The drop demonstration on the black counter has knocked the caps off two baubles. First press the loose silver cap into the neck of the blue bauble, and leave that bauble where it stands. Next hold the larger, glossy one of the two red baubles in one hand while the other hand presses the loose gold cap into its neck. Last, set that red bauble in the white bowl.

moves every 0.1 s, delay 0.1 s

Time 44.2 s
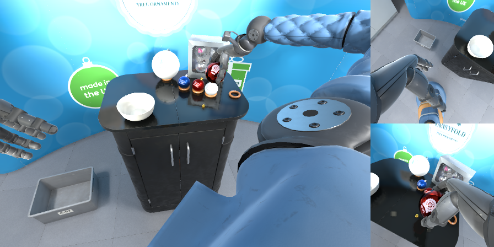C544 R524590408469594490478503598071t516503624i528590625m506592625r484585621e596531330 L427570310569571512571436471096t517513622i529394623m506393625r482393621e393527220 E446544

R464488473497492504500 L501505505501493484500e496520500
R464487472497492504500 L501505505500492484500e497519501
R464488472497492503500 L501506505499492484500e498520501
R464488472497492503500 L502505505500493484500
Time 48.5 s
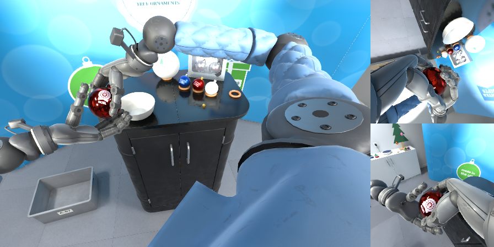C544 R446576342466579449426511567071t516503624i528590625m506591624r484585621e558549357 L447575343556451567450416481096t517513622i529394623m506393625r482393621e406577227 E446544

hold
Lt500499500i500501500m500501500r500501500
L501498498t500496501i500504501m500505500r500505500
Li500504501
Lt500492501i499508501m500505500r500505500
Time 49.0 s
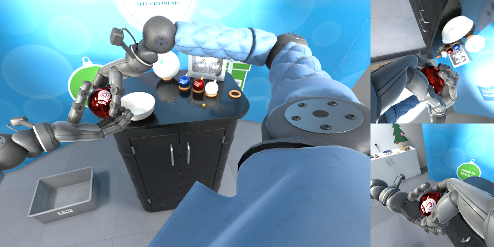C544 R446576342466579449426511567071t516503624i528590625m506591624r484585621e558549357 L448574344555451567449416481096t517511622i529396624m506395625r482395621e406577228 E446544

Lt500491501m500505500r500505500
Li500505500m500505500r500505500
Lt500495500i500504500m500505500r500505500
Lt500495500i500504500m500505500r500505500
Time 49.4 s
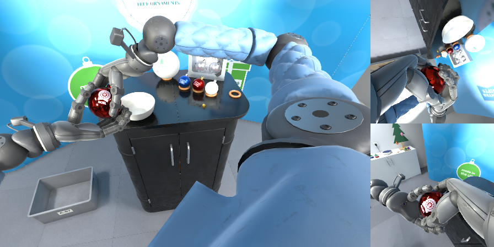C544 R446576342466579449426511567071t516503624i528590625m506591624r484585621e558549357 L448574344555451567450416481083t517502624i528404625m506401625r483402621e406577228 E446544

Lt500495500i500504500m500505500r500505500
Lt500494500i500504500m500505500r500505500
Lt499500500i500504500m500505500r500505500
Li500499500m500505500r500505500
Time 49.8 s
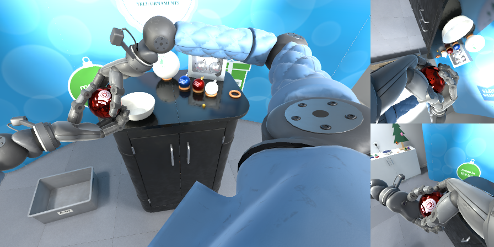C544 R446576342466579449426511567071t516503624i528590625m506591624r484585621e558549357 L448574344555451567449416481073t517497624i528408625m506407625r483408621e406577228 E446544

Lt500497500i500501500m500501500r500505500
Lt501479500i499509501m500503500
Lt502464496i499519499m500508499
Lt503458493i498523499m500512499
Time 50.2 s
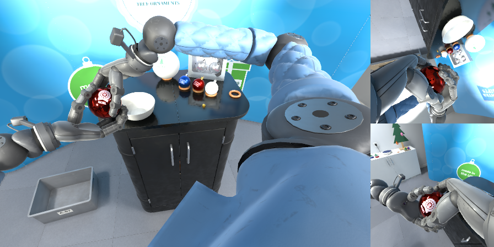C544 R446576342466579449426511567071t516503624i528590625m506591624r484585621e558549357 L448574344555451567449416481071t517496624i528409625m506409625r484413621e406577228 E446544

Li498523499
Rt503517500 Lt504460492i498524498m500514498r500502500
hold
Li498525498
hold
Rt503516500i499489500
Rt501507500i500495500m500498500
Rt500499500i500501500m500501500
Rr500501500
Rt500499500i500502500m500502500r500502500
Rt500499500i500502500m500502500r500503500
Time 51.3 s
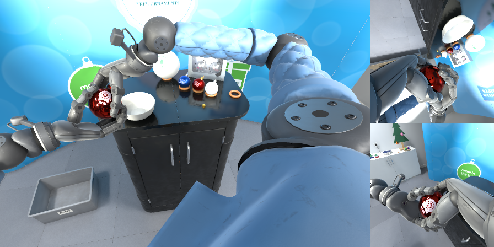C544 R446576342466579449426511567075t516500624i528591625m506592624r484585621e558549357 L448574344556451567449416481067t516493623i528410624m506409624r484416621e406577228 E446544

Rt500497500i500504500m500504500r500505500
Rt501490499i501510500m500509500r499513500
Rt501489498i501508500m500510500r499516500
Rt501493499i501505500
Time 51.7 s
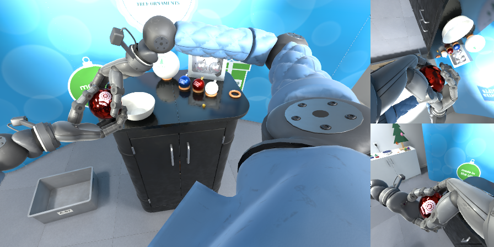C544 R446575342466579449426511567084t516496623i528597625m506597624r483592621e558549357 L448574344556451567450416481067t516493623i528410624m506409624r484416621e406577228 E446544

Ri500503500
hold
hold
hold
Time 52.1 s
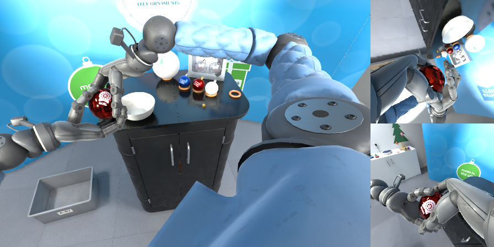C544 R446575342466579449426511567096t517489622i529603624m506604624r482604621e558549357 L448574344555451567449416481067t516493623i528410624m506409624r484416621e406577228 E446544

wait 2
Rt500502501i500501500m500499500r500499500 Lt506461493
R502494501t500498499i500504498m500503500r500503500
R505487506
R510476513t500497499i500503499
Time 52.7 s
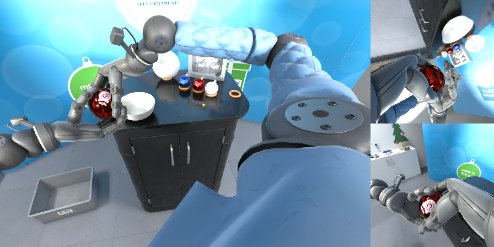C544 R447575342466579449426511567096t517490623i529603625m506604624r482604621e558549357 L448574344555451567449416481067t517493624i528410624m506409624r484416621e406577228 E446544

R515467518
R515466519
R512471516
R508481509
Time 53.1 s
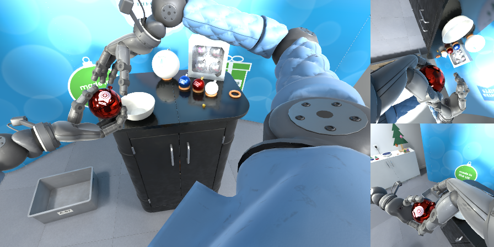C544 R452563350466579449426511567096t517487622i529606623m506607624r482607621e562546356 L448574344555451567450416481067t518493624i528410624m506409624r484416621e406577228 E446544

R503492502
hold
hold
hold
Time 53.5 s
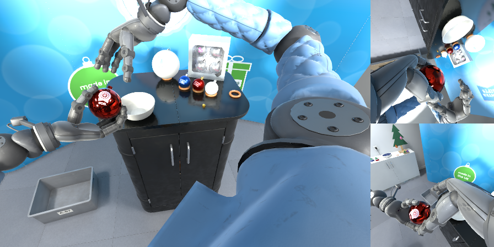C544 R454558353466579449426511567096t517487622i529606623m506607624r482607621e562545355 L448574344555451567449416481067t518493624i528410624m506409624r484416621e406577227 E446544

hold
hold
hold
Lt503461493
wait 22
Lt505461493
hold
hold
hold
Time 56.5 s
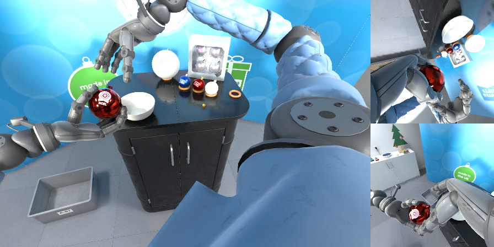C544 R454558353466579449426511567096t517487622i529606623m506607624r482607621e562545355 L448574344555451567449416481067t517493624i528410624m506409624r484416621e406577227 E446544

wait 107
Lt503461492m499514499
hold
Rm500499500
Rm500488501r501493501
Rm500457489r503467498
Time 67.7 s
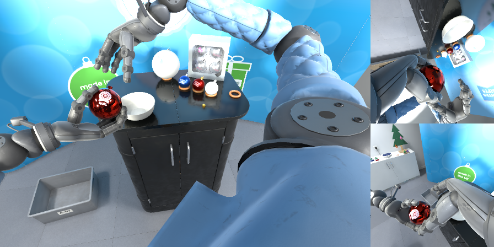C544 R454558353466579449426511567096t517487622i529606623m506606624r482607621e562545355 L448574344555451567449416481067t516493623i528410624m506409624r484416621e406577227 E446544

Rm500442465r505439475
Rm500455456r504445454
Rm500479466r502469451
Rr500491472
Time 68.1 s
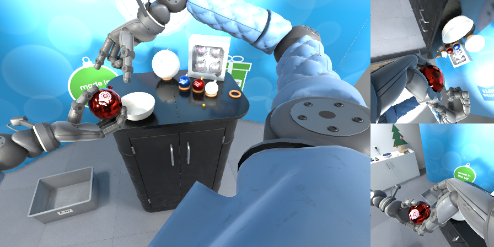C544 R454558353466579449426511567073t517487622i529606623m506547587r487543588e562545355 L448574344555451567449416481067t516493623i528410624m506409624r484416621e406577227 E446544

Rm500498493r500498491 Lt506462493m499515499
Rm500499495r500500495
hold
hold
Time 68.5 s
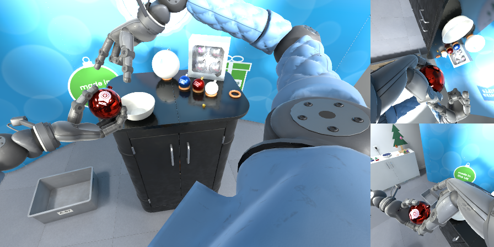C544 R454558353466579449426511567071t517487622i529606623m506544576r487540569e562545355 L448574344555451567449416481067t517493623i528410624m506409625r484416621e406577227 E446544

hold
R501499499t500503501i500499500
R507503504502503497500t500513502i499494502
R514508509505507494500t500518502i499489502
R519513513507509492500t500515501i498485501
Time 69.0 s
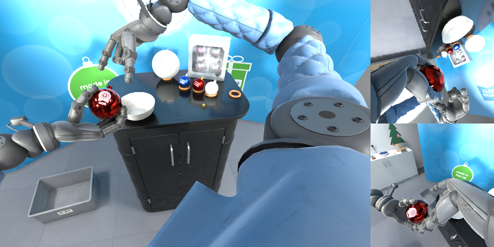C544 R456560355467581452429512569062t517494623i529603625m506543575r487540567e563545355 L448574344555451567449416481067t518493623i528410624m506409625r484416621e406577227 E446544

R523516516508511491500t500511500
R525518517508512490500t500511499i499492499
R525518518508512489500t500514500i499490500
R524518518508512489500t500514500i499488500
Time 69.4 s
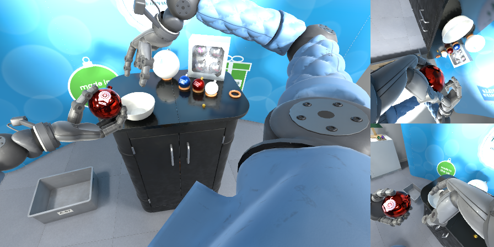C544 R466568363472590467444512582038t517511624i527587625m506543575r487540567e569544353 L448574344555451567450416481067t518493623i528410624m506409625r484416621e406577228 E446544

R524518518508512490500t500510500i499488500
R524518518508512490500t500507500i499488500
R524518518508511489500t500506500i499488500
R524519518509511489500t500499499i500496499m500500499r500500499
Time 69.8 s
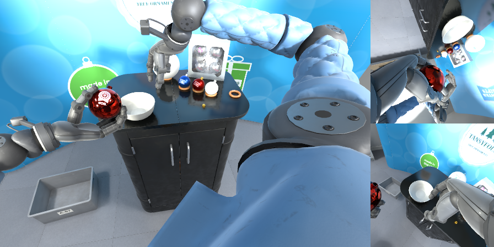C544 R477577373483597483462509592018t517523624i526572625m506543575r487540567e572543351 L447574344555451567450416481067t518493623i528410624m506409625r484416621e406577228 E446544

R524519518509512489500t500499500i500498500m500501500r500499500
R524519518508512489500t500499500i500499500r500499500 Lt503461492m499514498
R523518518508512490500t500505499i499494499m500500499r500500499
R523518518509512490500t500501500i500498500m500499500r500501500
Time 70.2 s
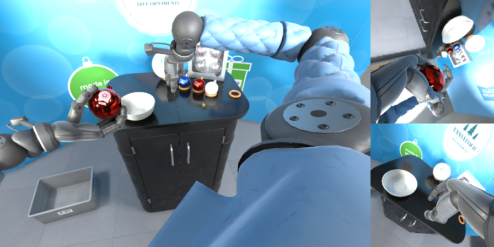C544 R488586382497600497480502598016t517523624i525568625m506544575r487540567e573544350 L447574344555451567449416481067t517493623i528410624m506409625r484416621e406577228 E446544

R523519518508512489500t500501500i500499500
R523519518508512489500t501503500i500497500m500500499r500500499
R524520519508512489500t500499500i500499500m500501500r500499500
R525522521509512490500t500504499i499496499m500500499r500500499
